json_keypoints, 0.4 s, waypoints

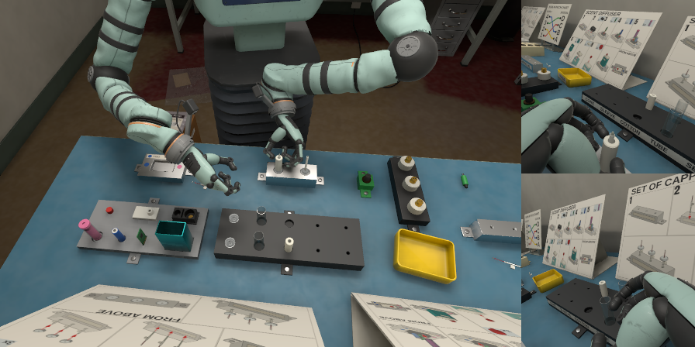R 450 -99 108, -8 83 -56, 100 10 1, 18, tips 13 18 91, 14 61 91, 5 37 63. L 394 -7 66, 61 -53 -59, -65 -76 0, 16, tips 14 -19 91, 14 -59 92, 5 -36 60. Camera 818 -95 618, -59 7 -81, 12 99 -1
{"right": {"points": [459.3, -198.3, 175.3, 430.8, -101.1, 108.1, 469.0, -97.4, 108.3], "thumb": [13.4, 17.8, 90.5], "index": [13.9, 61.1, 91.0], "middle": [5.3, 36.5, 62.7]}, "left": {"points": [321.1, 56.4, 137.5, 382.7, -20.2, 66.5, 405.9, 6.9, 66.3], "thumb": [14.1, -19.2, 90.6], "index": [14.4, -58.8, 92.0], "middle": [5.4, -36.2, 60.4]}}

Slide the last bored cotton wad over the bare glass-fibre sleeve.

{"right": {"points": [459.2, -198.4, 175.4, 430.7, -101.3, 108.1, 468.9, -97.5, 108.3], "thumb": [13.5, 18.3, 91.1], "index": [13.9, 61.2, 91.1], "middle": [5.2, 35.8, 62.5]}, "left": {"points": [318.9, 59.0, 144.1, 380.4, -17.8, 73.0, 403.8, 9.6, 72.9], "thumb": [14.3, -19.2, 90.7], "index": [14.2, -59.8, 91.9], "middle": [5.4, -36.2, 62.0]}}
